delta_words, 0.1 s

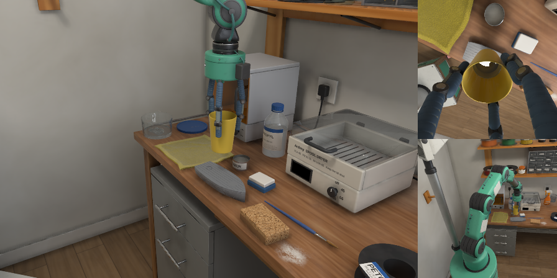R 40 360 888, -1 100 1, 97 1 24, 68. Camera 526, 0 41 91, 100 -1 0

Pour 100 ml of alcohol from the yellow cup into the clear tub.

R right 31 up 1 near 61 tipnear 1 cw 4 close 4
